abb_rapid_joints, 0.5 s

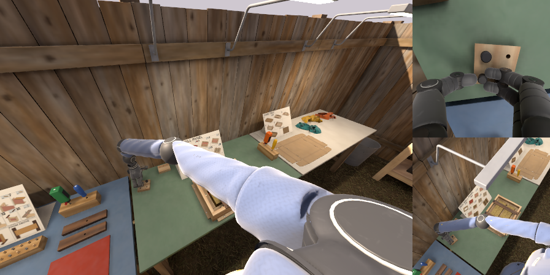R joints 71 -7 -97 29 -71 -6 -40, 931 99 24, 0 0 -100, -97 23 0, 12, tips 0 -19 158, 15 16 160, -15 16 160. Torso joints 902. Base. Camera 137 -43 932, 71 -38 -60, -47 -88 0
MoveAbsJ [71.2,-7.1,-96.8,29.3,-71.4,-5.7,-39.9], vmax, fine, tool0;
g_MoveTo 12.4;
Set_thumb [0.0,-19.3,157.9];
Set_index [15.2,15.6,159.5];
Set_middle [-15.2,15.5,159.5];
Set_torso [901.5];
Set_base [0.0,0.0,0.0];

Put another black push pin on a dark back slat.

g_MoveTo 13.3;
Set_thumb [0.0,-19.2,158.1];
Set_index [15.2,16.7,159.7];
Set_middle [-15.2,17.1,160.6];
